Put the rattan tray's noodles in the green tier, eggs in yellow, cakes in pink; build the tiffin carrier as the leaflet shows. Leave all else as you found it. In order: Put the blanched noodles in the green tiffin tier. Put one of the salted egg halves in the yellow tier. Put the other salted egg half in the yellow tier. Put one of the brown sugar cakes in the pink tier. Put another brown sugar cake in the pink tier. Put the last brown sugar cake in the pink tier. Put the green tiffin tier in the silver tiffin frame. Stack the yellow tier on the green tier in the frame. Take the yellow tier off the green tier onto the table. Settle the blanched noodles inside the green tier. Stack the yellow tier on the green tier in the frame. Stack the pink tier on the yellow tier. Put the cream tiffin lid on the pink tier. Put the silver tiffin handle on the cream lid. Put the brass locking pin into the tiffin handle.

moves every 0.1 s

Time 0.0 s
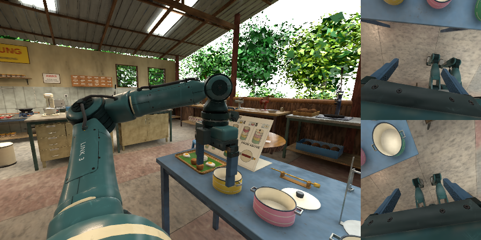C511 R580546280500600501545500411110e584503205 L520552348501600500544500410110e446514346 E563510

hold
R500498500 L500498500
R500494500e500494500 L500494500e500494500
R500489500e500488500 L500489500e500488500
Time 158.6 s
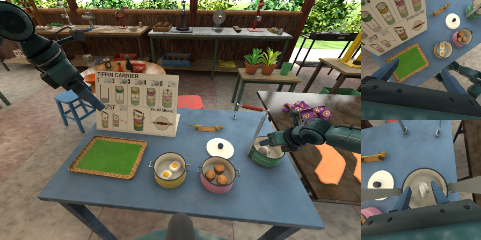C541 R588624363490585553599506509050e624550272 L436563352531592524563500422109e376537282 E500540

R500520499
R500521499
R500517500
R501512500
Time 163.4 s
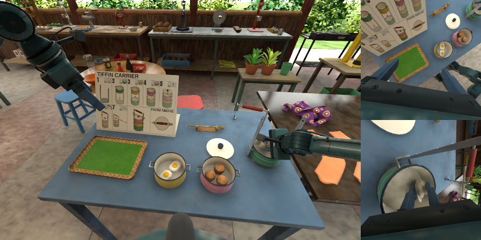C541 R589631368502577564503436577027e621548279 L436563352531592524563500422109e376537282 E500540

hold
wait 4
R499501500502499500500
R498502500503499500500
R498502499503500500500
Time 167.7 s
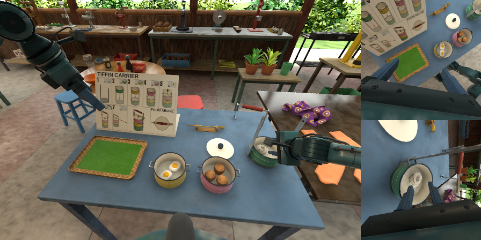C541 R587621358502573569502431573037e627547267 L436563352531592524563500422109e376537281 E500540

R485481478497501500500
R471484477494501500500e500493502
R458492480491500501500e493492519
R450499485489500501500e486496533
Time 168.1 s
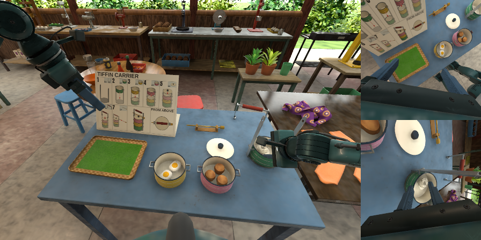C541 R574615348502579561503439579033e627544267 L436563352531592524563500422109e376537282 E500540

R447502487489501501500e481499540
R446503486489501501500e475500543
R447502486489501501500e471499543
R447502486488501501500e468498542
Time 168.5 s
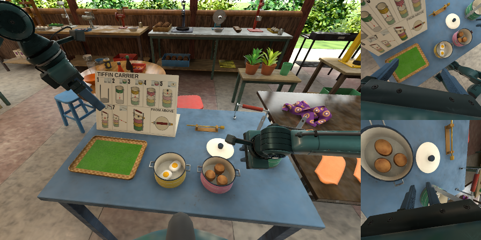C541 R551616342502588547505453588027e617543285 L436563352531592524563500422109e376536282 E500540

R447501486488501501500
R447501486489501501500
R447502486489501501500
R447502486489501501500
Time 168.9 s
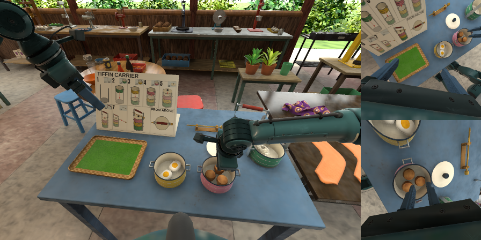C541 R528616335502595531507468595027e600544301 L436562352531592524563500422109e376536282 E500540

R447501486489500501500e455502527
R448501486489500501500e455502523
R448501486489501501500e455505519
R447501485489501501500e452508516
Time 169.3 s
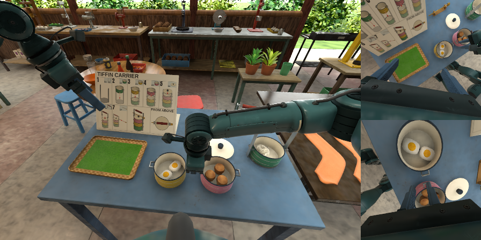C541 R505617329501599515508485598027e580546312 L436563352530592524563500422109e376537282 E500540

R449501486489501501500e453507512
R453501487490501501500e457508508
R463500490492501501500
R474501493494500501500
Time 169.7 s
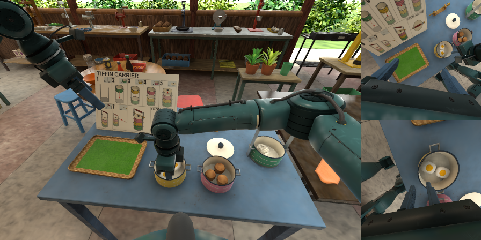C541 R487617324501600501510499600027e562548315 L436562352531592524563500422109e376536282 E500540

R486499497
hold
hold
hold
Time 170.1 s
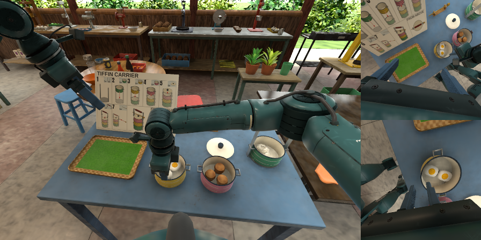C541 R485616323500600500509500600027e558549316 L436562352531592524563500422109e376536282 E500540

hold
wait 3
R500510500
R501520500
R501525500
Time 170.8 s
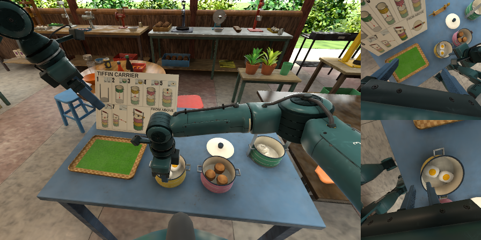C541 R485621323500600500509500600027e558552315 L436562352531592524563500422109e376536282 E500540

R500524501
R500522500
R500518500
R500511500
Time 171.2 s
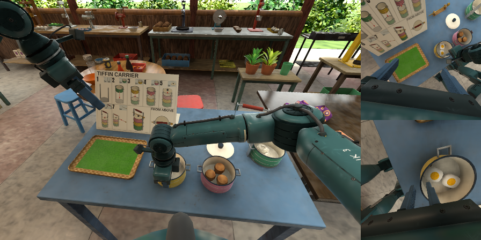C541 R485630324500600500509500600027e557557315 L436562352531592524563500422109e376536282 E500540

hold
R500500500
R500499500500501500472
hold
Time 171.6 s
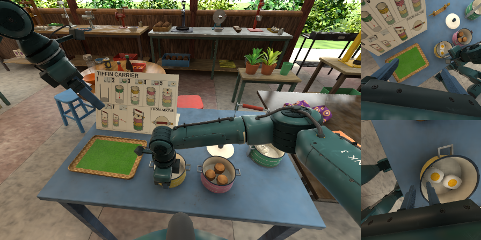C541 R485631324500600500510500600026e557557314 L436562352531592524563500422109e376536282 E500540

hold
hold
hold
hold
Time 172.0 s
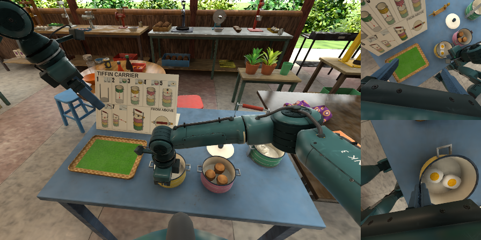C541 R485631324500600500510500599003e557557314 L436562352531592524563500422109e376536282 E500540

hold
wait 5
R500489500
R503476501
R512465504e516477502
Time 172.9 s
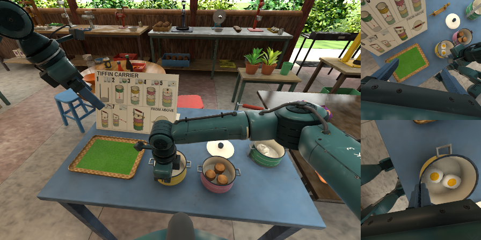C541 R486625324500600499510500599003e559555315 L436562352531592524563500422109e376536282 E500540

R523459505e525473501
R530458507500499500500e533475498
R533459507e533477496
R534459508500499500500e533476494
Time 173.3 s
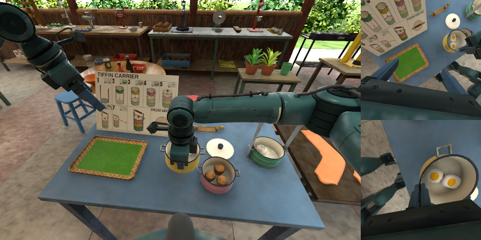C541 R499608326500600499509501600003e571545314 L436563352531592524563500422109e376536281 E500540

R535460508
R534459508
R534459508
R534459508500499500500
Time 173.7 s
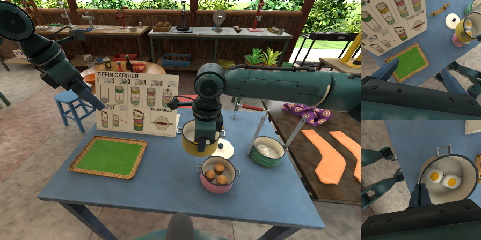C541 R514590330500600499508501600003e585536310 L436563352531592524563500422109e376536282 E500540

R535460508
R535461508
R536462508e524483483
R540466509501499499500e523485482
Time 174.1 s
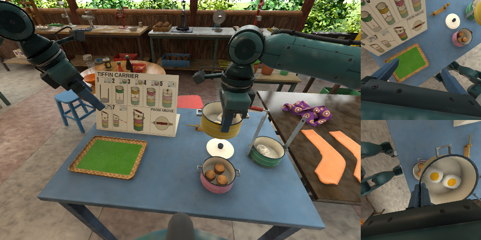C541 R530574333500600499507501600003e596530303 L436563352531592524563500422109e376537282 E500540

R544472510e525491480
R548481511e526498479
R551489511500500500500e525500478
R552497511500499500500
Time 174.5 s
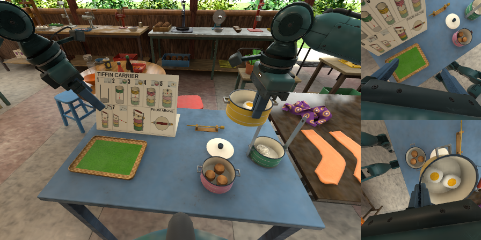C541 R548567337500600499507501600003e607528294 L436563352531592524563500422109e376537282 E500540

R552501511
R552504511
R551506511
R550506511
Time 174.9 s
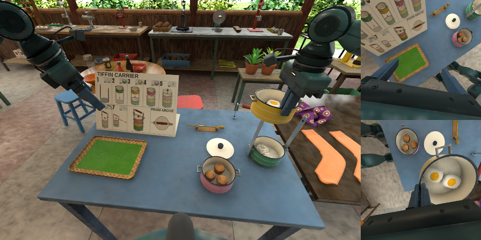C541 R573569343499600499506501600003e616531285 L436563352531592524563500422109e376536282 E500540

R547505510501499499500e511502485
R537504508
R525502505
R513501503
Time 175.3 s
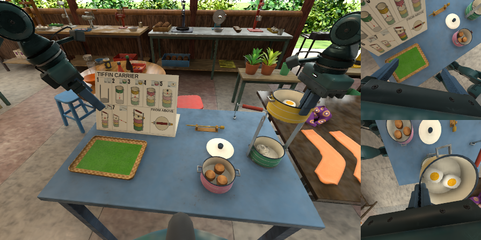C541 R587571346500600499505501600003e619533281 L436563352531592524563500422109e376537282 E500540

hold
hold
hold
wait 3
R500508500
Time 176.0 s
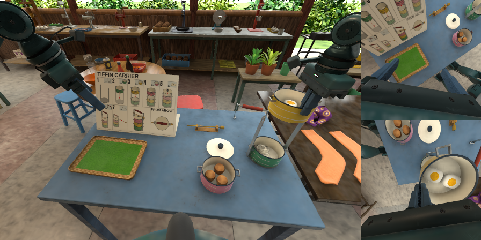C541 R588571346500600499505501600003e619533280 L436563352531592524563500422109e376536282 E500540

R500518500501500499500
R501525499
R501526499
R500524499
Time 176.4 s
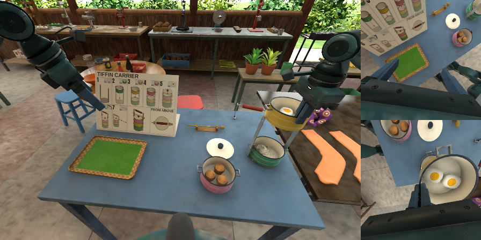C541 R588580346501600500505500600003e620536279 L436563352531592524563500422109e376536282 E500540

R500519500
R500510500
hold
hold
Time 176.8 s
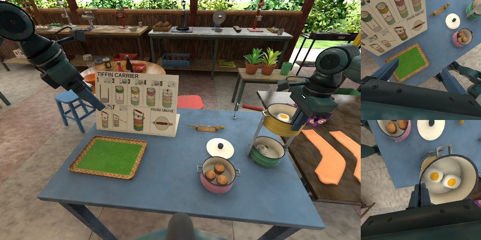C541 R588586346501600499505501600003e621538279 L436563352531592524563500422109e376536281 E500540

hold
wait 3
R500502501
R500504501
R500505500
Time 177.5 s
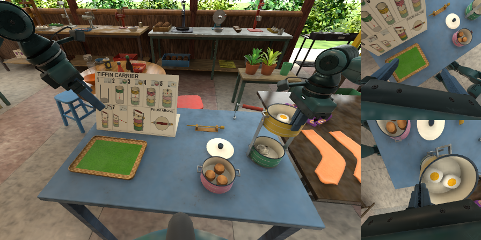C541 R588587346501600500505500600003e621538279 L436563352531592524563500422109e376537282 E500540

R500505499
hold
R500501500
hold
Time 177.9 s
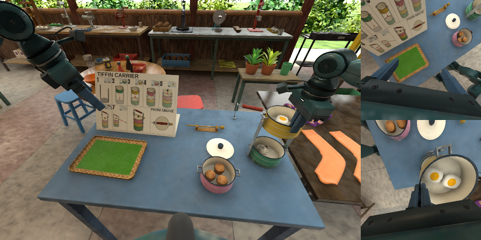C541 R588589346501600500505500600003e621539279 L436563352531592524563500422109e376536282 E500540

hold
hold
R500510500
R500522500
R501531500e501507500
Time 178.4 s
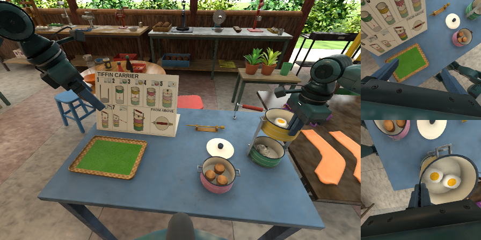C541 R588592346500600500505500600003e621541279 L436563352531592524563500422109e376537282 E500540

R500535500e499508502
R500536499e499508502
R500535499
R500529500
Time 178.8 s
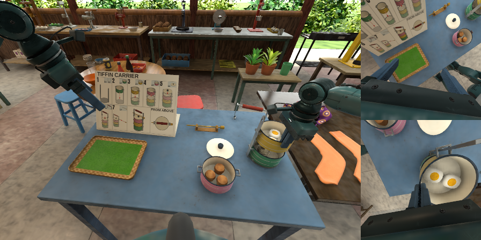C541 R588609346500600499505501600003e621544279 L436563352531592524563500422109e376536281 E500540

R500522500
R500515500
R500510500
R500504500
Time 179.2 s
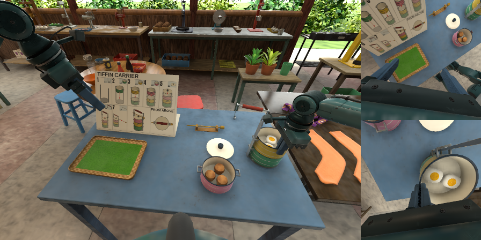C541 R588617346500600500505500600003e620547280 L436563352531592524563500422109e376536282 E500540

hold
hold
R500501500499500499522
hold
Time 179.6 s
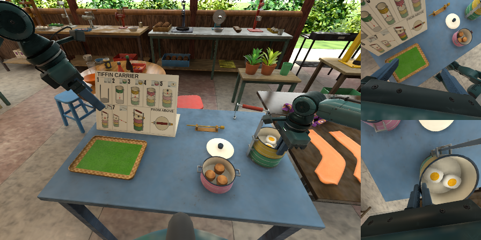C541 R588617346501600500505500600011e620547280 L436563352531592524563500422109e376536282 E500540

R500501500
hold
hold
hold
R500498500
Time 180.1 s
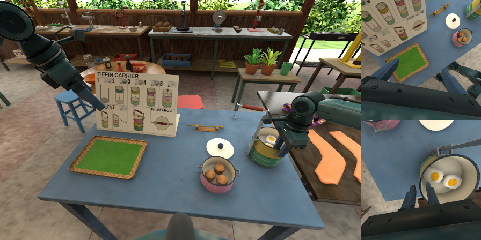C541 R588617346501600499505501600025e620547280 L436563352531592524563500422109e376537282 E500540

R500488500
R498477499
R488469495500501501500
R476467490
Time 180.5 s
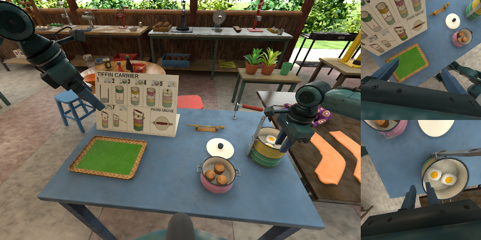C541 R584607345500600500506500600025e621545279 L436563352531592524563500422109e376537282 E500540

R465471484
R457480481500501500503e497492507
R454493479e493495510
R453505479e492499513
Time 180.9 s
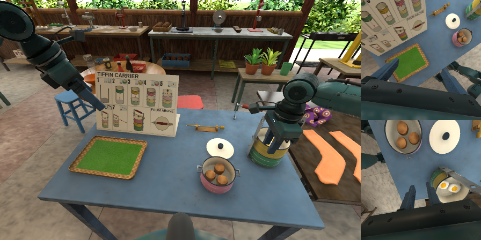C541 R569600337501600500507500600028e619542282 L436563352531592524563500422109e376537282 E500540

R454515479499501501500
R455520479
R456522479500501500500
R456522480
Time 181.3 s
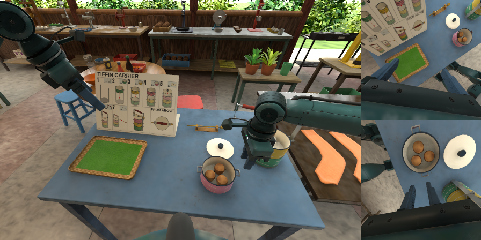C541 R547609327501600500508500600028e613545289 L436563352531592524563500422109e376537282 E500540

R457521480500501501500
R460520481
R469516485
R478511489e485504512
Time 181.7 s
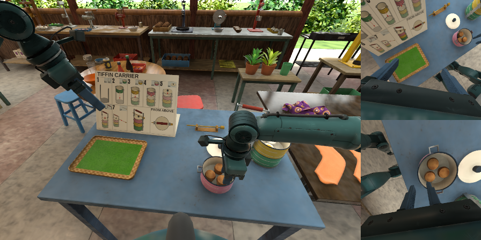C541 R532617320500600500509500600028e604550298 L436563352531592524563500422109e376536282 E500540

R489505495e492502506
R497501499e497500502
R500500500
hold
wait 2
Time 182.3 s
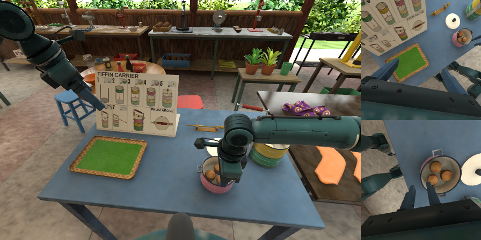C541 R530617319500600500509500600028e602550299 L436563352531592524563500422109e376536282 E500540

hold
R500510500
R500520500
R501524500
